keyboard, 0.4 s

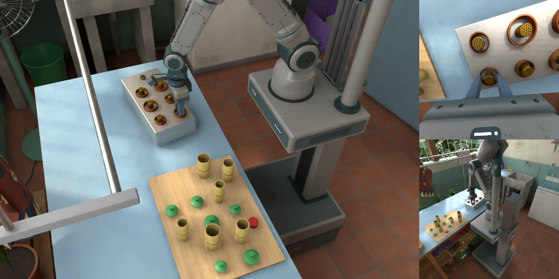R -107 992 1059, 1 100 0, -34 1 94, 35. Base. Camera 1896, 0 74 67, 100 0 0

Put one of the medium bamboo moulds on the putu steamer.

> d8 r29 s12 z21
